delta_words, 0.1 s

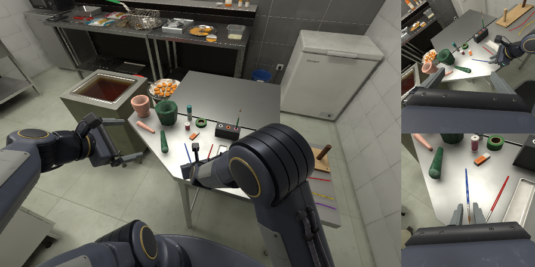R -35 651 415, -20 73 65, 96 0 30, 23. L -216 404 349, 46 59 66, 54 40 -74, 110. Camera 1542, 0 74 68, 100 0 0

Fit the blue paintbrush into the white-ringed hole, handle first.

R left 2 down 12 away 4 tipaway 0 L right 0 tipaway 0
